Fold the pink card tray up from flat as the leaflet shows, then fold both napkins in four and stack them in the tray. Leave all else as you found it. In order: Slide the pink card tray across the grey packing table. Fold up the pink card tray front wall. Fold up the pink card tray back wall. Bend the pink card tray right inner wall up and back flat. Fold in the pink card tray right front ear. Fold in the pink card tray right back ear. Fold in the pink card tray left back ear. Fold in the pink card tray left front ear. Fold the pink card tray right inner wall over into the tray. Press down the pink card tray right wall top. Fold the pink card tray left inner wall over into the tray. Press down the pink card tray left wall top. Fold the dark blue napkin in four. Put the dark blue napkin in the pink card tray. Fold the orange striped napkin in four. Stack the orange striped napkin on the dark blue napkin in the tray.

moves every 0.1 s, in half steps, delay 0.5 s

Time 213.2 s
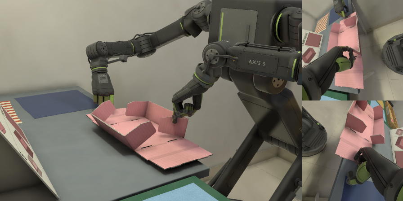C517 R463609558494599515536516408028t516517607i516576607m506544575r490540566l479539559e496560633 L532590479514598490581483445000t533422594i529390621m505460564r490463558l478462555e607537427

L506506516i501500500
Ri499505503 L504502508
hold
Li501501500
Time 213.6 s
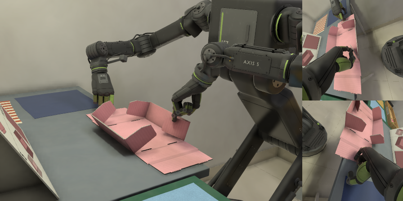C517 R463609558494599515536516408028t516517607i516576607m506544575r490540566l479539559e496560633 L533591486514598490581483445000t533422594i529389621m505460564r490463558l478462555e603539428

hold
L500498500
L498496494
L494496488i499500500
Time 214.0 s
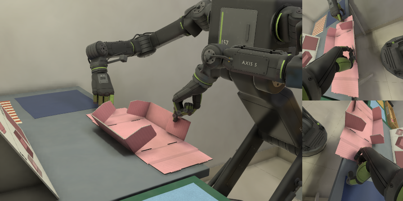C517 R463609559494599515536516408028t516517607i516577607m506544575r490540566l479539559e497559633 L534593489514598490581483445000t533422594i529389621m505460564r490463558l478462555e602539429

L487496482500502500500
L485496478
L485494474
L489492472
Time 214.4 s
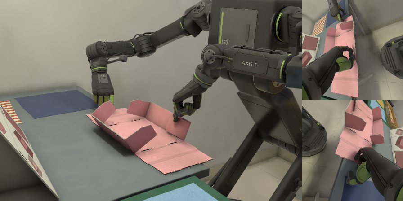C517 R463609558494599515536516408028t516517607i516577607m506544575r490540566l479539559e497559633 L533593489514598490581483445000t533422594i529390621m505460564r490463558l478462555e602539429

L493492472
L499494472
L503494472500502500500
L505494470
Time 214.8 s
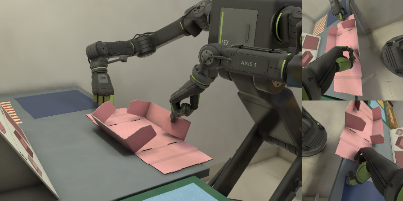C517 R463609558494599515536516408028t516517607i516577607m506544575r490540566l479539559e497559633 L531592484514598490581483444000t533422594i528390621m505460564r490463558l478462555e602539428

L507496472
L511496474
Ri499505503 L515498474
L517500477
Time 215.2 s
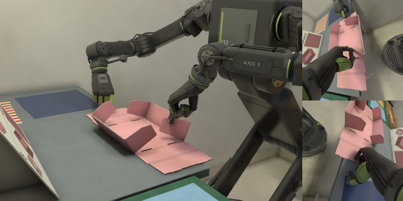C517 R463609558494599515536516408028t516517607i516577607m506544575r490540566l479539559e497559633 L530591478514598490581483444000t533422594i528390621m505460564r490463558l478462555e604537428

L515502482
L512500488
L506498494
hold
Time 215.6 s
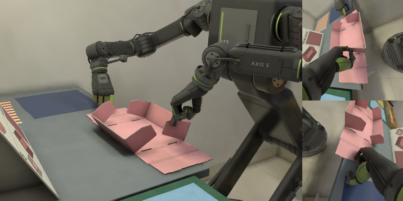C517 R463609558494599515536516408028t516517607i516577607m506544575r490540566l479539559e497559633 L532590472514598490580483443000t533422594i528390621m505460564r490463558l478462555e609536427

hold
L498488500500498500500
L498474500500496500500
L496460500500494500500
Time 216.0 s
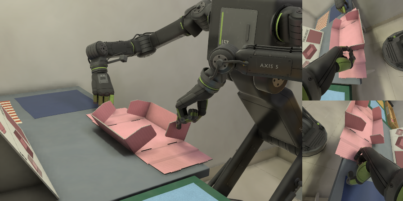C517 R463609558494599515536516408028t516517607i516576607m506544575r490540566l479539559e497559633 L535590468514598490580483443000t533422594i528390621m505460564r490463558l478462555e613536427

L492456502500490500500
L475472523502486504500
L457494545504482506500
L448508556504478508500e442510508
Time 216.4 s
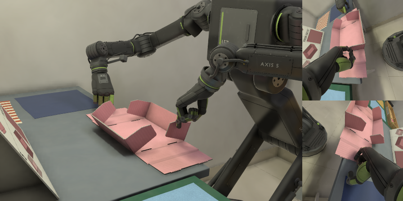C517 R463609558494599515536516408028t516517607i516576607m506544575r490540566l479539559e497559633 L534589468514598490581483444000t533422594i528390621m505460564r490463558l478462555e614535426

L446514560504476508500
Ri499505503 L452528557504478510500
L456542553504480512500
L459550551502480512500
